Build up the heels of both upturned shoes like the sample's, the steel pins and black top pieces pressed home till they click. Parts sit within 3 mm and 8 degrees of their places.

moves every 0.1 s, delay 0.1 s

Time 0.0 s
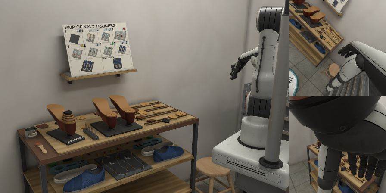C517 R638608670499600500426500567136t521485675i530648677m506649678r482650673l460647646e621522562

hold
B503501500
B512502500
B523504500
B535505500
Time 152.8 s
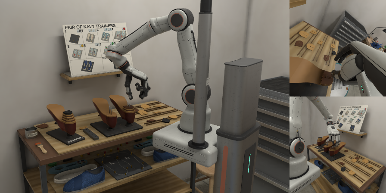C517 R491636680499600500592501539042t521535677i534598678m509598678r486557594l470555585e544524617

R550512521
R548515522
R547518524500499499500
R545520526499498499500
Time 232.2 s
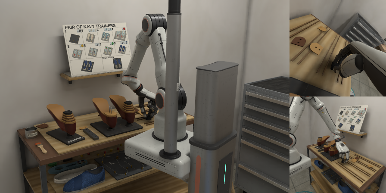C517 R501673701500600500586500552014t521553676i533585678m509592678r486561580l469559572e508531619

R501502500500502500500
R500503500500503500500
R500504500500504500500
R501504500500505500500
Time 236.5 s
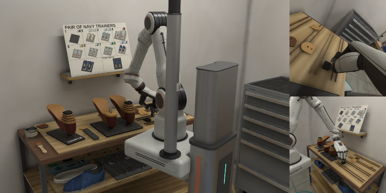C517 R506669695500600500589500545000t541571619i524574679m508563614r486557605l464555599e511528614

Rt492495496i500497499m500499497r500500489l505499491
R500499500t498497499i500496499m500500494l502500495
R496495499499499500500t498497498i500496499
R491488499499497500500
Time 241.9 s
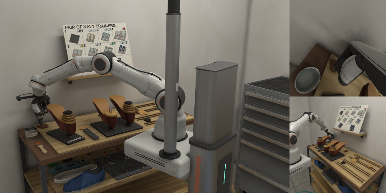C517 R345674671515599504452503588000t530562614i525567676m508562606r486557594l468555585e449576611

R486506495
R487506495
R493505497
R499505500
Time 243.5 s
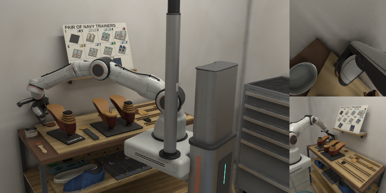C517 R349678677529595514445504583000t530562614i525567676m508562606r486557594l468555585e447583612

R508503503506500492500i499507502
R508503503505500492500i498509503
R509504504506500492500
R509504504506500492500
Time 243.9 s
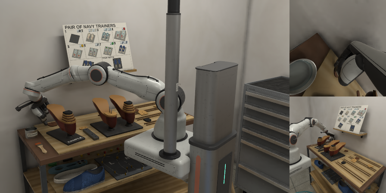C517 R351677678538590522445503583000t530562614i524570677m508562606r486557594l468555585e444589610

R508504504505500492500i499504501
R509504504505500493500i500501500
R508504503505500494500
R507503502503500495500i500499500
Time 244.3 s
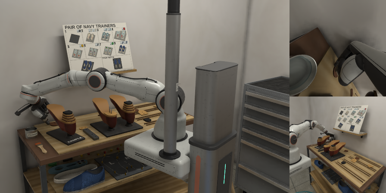C517 R354678680547583529445502583000t530562614i524572678m508562606r486557594l468555585e443595609

R505501501501500496500i500498500
R504497501501500498500
R504491499i500498499
R504486498i501497499
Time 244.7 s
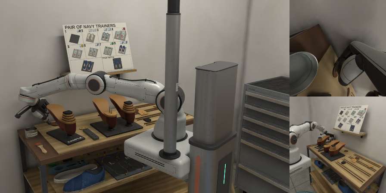C517 R355677681550581531445502583000t530562614i524570678m508562606r486557594l468555585e442596609

R504488498
R504493498
R504497498
hold
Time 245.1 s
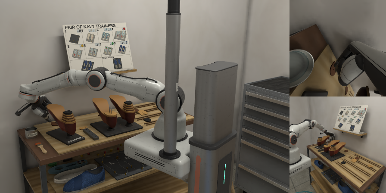C517 R356673680550581532445502583000t530562614i525568677m508562606r486557594l468555585e443592608

hold
hold
R497495496498498503500
R491490492496496506500
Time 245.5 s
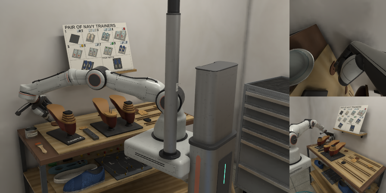C517 R356673679550581531444502583000t530562614i525568677m508562606r486557594l468555585e443592608

R485482486494494511500
R482478482490492515500
R484473483487490518500
R490472487485490520500
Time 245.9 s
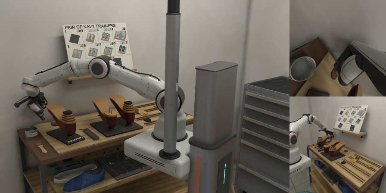C517 R347665672528593524434500575000t530562614i525568677m508562606r486557594l468555585e450573608

R496473490484490520500
R499476492484491519500
R501481495485492517500
R503485498487493514500
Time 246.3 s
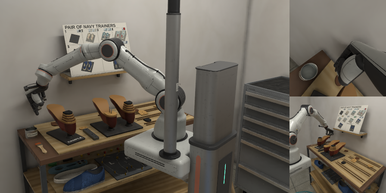C517 R343656667500600505424497565000t530562614i525568677m508562606r486557594l468555585e462555611

R504489500490495512500
R504491500491496510500
R504493499492496508500
R504493500493497508500
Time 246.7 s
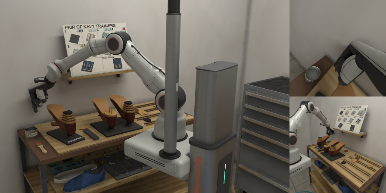C517 R344652665486599492421494560000t530562614i525568677m508562606r486557594l468555585e468551614

R504494499494498507500
R505494500494498507500
R504495500495498506500
R503495501496498506500
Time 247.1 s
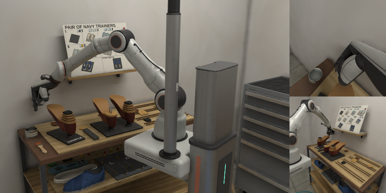C517 R344650665477596484419490559000t530562614i525568677m508562606r486557594l468555585e471548616

R503495500496498507500
R504495500496499507500
R504496499496500507500
R503496499497501507500
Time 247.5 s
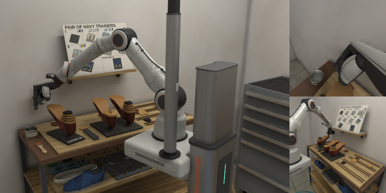C517 R345648664468592478420485558000t530562614i525568677m508562606r486557594l468555585e474547617

R503496499498501506500
R503496500498501506500
R503498500499502506500
R503498500500503506500
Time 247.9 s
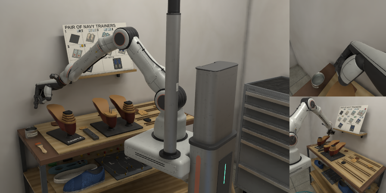C517 R345647664460589477422480560000t530562614i525568677m508562606r486557594l468555585e475546617

R503497500500503506500
R503497501499503506500
R503497502499504507500
R504497505500505507500
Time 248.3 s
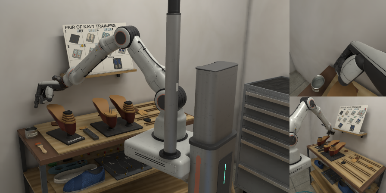C517 R346646665450584479428473564000t530562614i525568677m508562606r486557594l468555585e477544616

R505497507500506508500
R506496509500507510500
R509494511500509512500
R512492514501511514500
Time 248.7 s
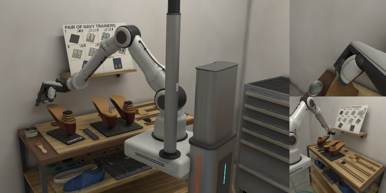C517 R347644668439577484438465570000t530562614i525568677m508562606r486557594l468555585e477544616

R519495521500511514500
R525501528499509513500
R527508530497503509500
R525514528496496504500
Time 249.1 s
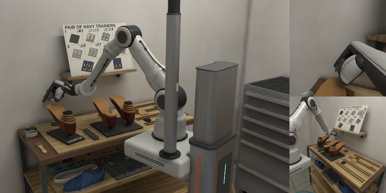C517 R356643681423563493456455578000t530562614i525568677m508562606r486557594l468555585e479545621

R522520523496494500500
R517524516497494496500
R505529506499495489500
R493535497500497483500
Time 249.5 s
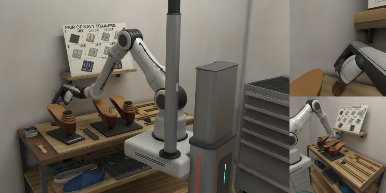C517 R362655687428568484447462576000t530562614i525568677m508562605r486557594l468555585e479550629

R487539493501498482500
R488537495501498484500
R492529497501499488500
R495518498501500494500
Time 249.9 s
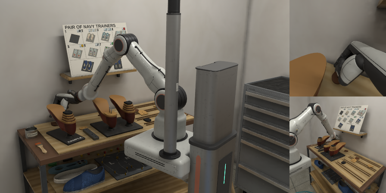C517 R358672685447582481437476573000t530562614i525568677m508562605r486557594l468555585e473556630

R498507498501500498500
hold
hold
hold
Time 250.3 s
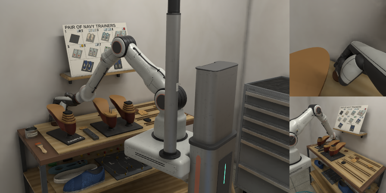C517 R358674685448584482436476573000t530562614i525568677m508562605r486557594l468555585e472557630

hold
hold
R501499499
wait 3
R499502499
R498505499
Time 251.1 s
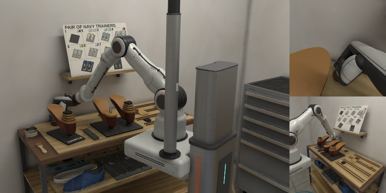C517 R357674685448584482436476573000t530562614i525568677m508562605r486557594l468555585e472558630

R496509499
R496510499
R496509498
R497505499
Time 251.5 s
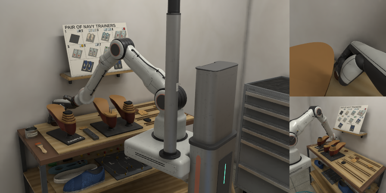C517 R355679684448584482436476573000t530562614i525568677m508562605r486557594l468555585e469561631

R501502499502500499500
R505502499503499498500i499501501
R508502500504498497500
R510502501506498497500
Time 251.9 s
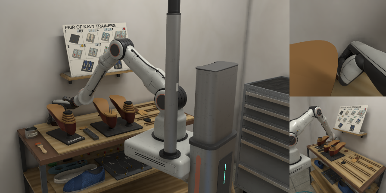C517 R356679684450585485435474571000t530562614i524568677m508562605r486557594l468555585e469560630

R511502500506498497500
R511501500505498497500
R511501500505498496500
R511501500506498496500
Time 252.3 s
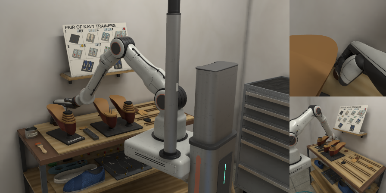C517 R360679685454588491432471567000t530562614i524569677m508562605r486557594l468555585e471558629

R510501500506498497500
R510501500505497497500i500498499
R511501501504498496500
R513500501503499496500
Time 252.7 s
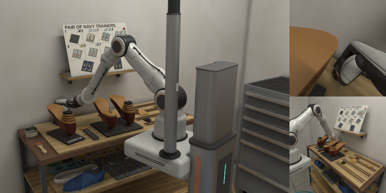C517 R364679686458591497428469562000t530562614i525566676m508562605r486557594l468555585e472556629

R513500501501499495500i499501501
R512500502499500495500
R512501502498501495500i499502501
R512501502498501495500
